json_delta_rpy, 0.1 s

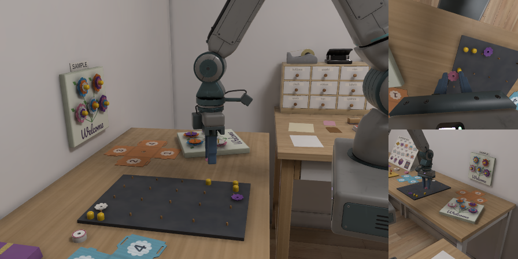R 457 84 874, 1 0 -100, -49 87 0, 26. Base. Camera 199 814 1175, 37 -89 -28, -93 -38 -2

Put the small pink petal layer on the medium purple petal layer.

{"arm": {"position": {"x": 12.7, "y": -20.6, "z": 1.7}, "rotation": {"roll": -0.1, "pitch": -0.4, "yaw": -1.6}, "grip": 0.23}}
